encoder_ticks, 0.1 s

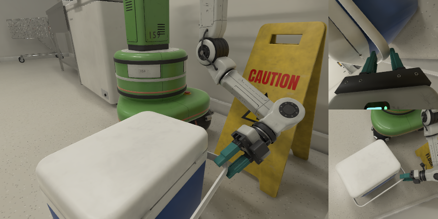R joints 12 -5 -12 67 -52 -87 49, 574 -206 246, -25 -78 -57, 42 44 -79, 38. Torso joints 91. Camera 789 -575 591, -73 56 -40, 62 79 -2
2182,1989,1917,2808,1453,1054,2600,38,91

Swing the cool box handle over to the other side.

2199,1950,1930,2978,1463,989,2563,38,91
